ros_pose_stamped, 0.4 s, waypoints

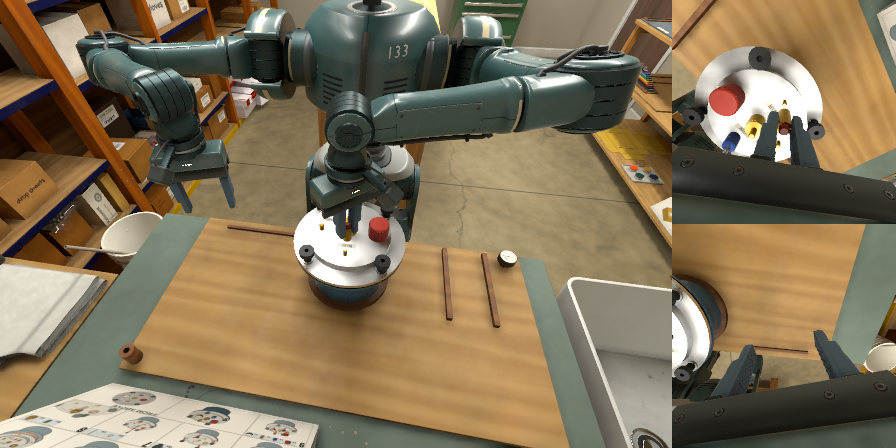R 387 -261 265, 1 1 -100, 32 -95 0, 70. L 401 6 255, 0 0 -100, 63 -77 0, 15. Base. Camera 774 51 676, -67 -12 -74, -16 99 -1
right_pose: {position: {x: 0.3871, y: -0.2607, z: 0.2651}, orientation: {x: -0.986, y: -0.164, z: -0.004, w: 0.002}}
right_gripper: {position: 0.0703}
left_pose: {position: {x: 0.4008, y: 0.0057, z: 0.2548}, orientation: {x: -0.942, y: -0.337, z: 0.000, w: 0.002}}
left_gripper: {position: 0.0154}
base: {forward: 0.0000, left: 0.0000, turn_left: 0.000}

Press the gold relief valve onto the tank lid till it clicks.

right_pose: {position: {x: 0.3872, y: -0.2604, z: 0.2652}, orientation: {x: -0.986, y: -0.164, z: -0.004, w: 0.002}}
left_pose: {position: {x: 0.4012, y: 0.0044, z: 0.2448}, orientation: {x: -0.942, y: -0.336, z: -0.001, w: 0.000}}
left_gripper: {position: 0.0083}
